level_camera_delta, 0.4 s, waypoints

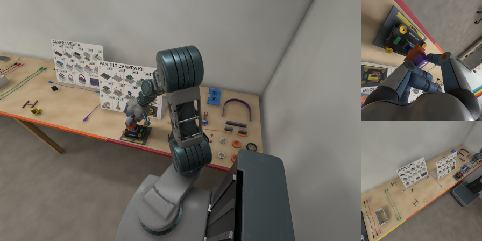R -262 614 519, -57 82 5, -79 -56 26, 0, tips 0 21 129, 27 0 161, 0 -19 96, -27 0 161. Base. Head -74 50. Camera 749, 0 77 64, 100 0 0

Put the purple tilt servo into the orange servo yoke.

R500504500500500500500t500508492i486500495m500495502r514500495 B500500500
